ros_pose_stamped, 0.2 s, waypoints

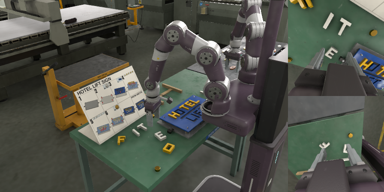R 272 -425 152, 0 0 -100, -100 0 0, 67. L 343 298 89, 0 -1 -100, 25 -97 1, 72. Base. Camera -409 1129 871, 61 -62 -49, -73 -68 -4
right_pose: {position: {x: 0.2720, y: -0.4251, z: 0.1519}, orientation: {x: 0.708, y: -0.706, z: 0.001, w: 0.001}}
right_gripper: {position: 0.0670}
left_pose: {position: {x: 0.3430, y: 0.2976, z: 0.0893}, orientation: {x: 0.992, y: 0.128, z: -0.003, w: 0.006}}
left_gripper: {position: 0.0721}
base: {forward: 0.0000, left: 0.0000, turn_left: 0.000}

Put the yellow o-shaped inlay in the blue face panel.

right_pose: {position: {x: 0.2722, y: -0.4256, z: 0.1516}, orientation: {x: 0.708, y: -0.706, z: 0.001, w: 0.001}}
left_pose: {position: {x: 0.3440, y: 0.3045, z: 0.0886}, orientation: {x: 0.995, y: 0.102, z: -0.001, w: 0.000}}
base: {forward: 0.0000, left: 0.0001, turn_left: 0.000}
